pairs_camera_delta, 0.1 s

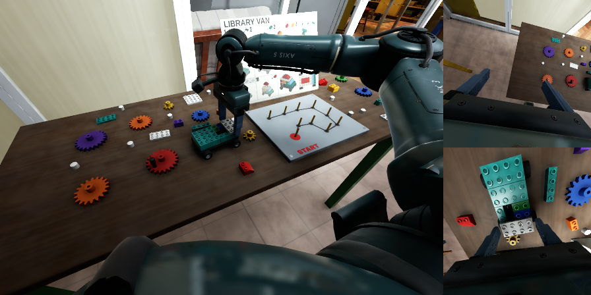R 23 -71 536, 0 70 72, -49 -63 61, 74. L -505 -6 87, -24 21 95, 91 -29 29, 110. Base. Head -24 46. Camera 398, 0 -70 -72

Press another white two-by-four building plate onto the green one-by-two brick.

R: position x=+1 y=-13 z=-12 rotation rx=+0.0 ry=+0.7 rz=+0.7 | L: position x=+0 y=+0 z=+0 | base forward=+0 left=+0 turn_left=+0.0
